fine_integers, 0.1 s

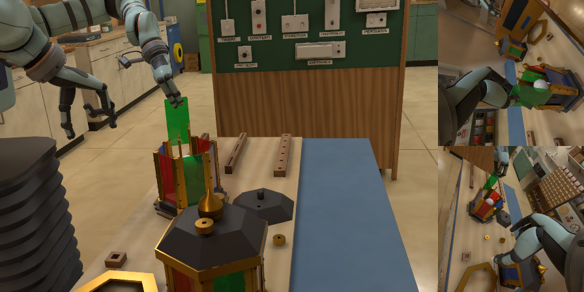R 409 -249 289, 0 0 -100, 80 60 0, 40, tips 13 3 104, 13 75 105, 5 37 62. L 506 42 247, 33 4 -94, -27 96 -5, 0, tips 12 -32 104, 17 -42 105, 3 -43 105. Base. Camera 665 -912 491, -6 93 -35, 100 4 -8
40910,-24948,28928,14025,28108,21,4019,1260,322,10425,1300,7532,10531,520,3671,6195,50588,4166,24720,-3951,27742,-30,0,1189,-3192,10388,1704,-4241,10541,274,-4259,10516,0,0,0

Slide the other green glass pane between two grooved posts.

40913,-24967,28914,14026,28109,23,4038,1251,311,10499,1299,7512,10532,521,3672,6206,50474,4181,22623,-3944,27749,-22,0,1243,-4592,9826,1653,-3312,10151,337,-3811,10285,3,-1,0
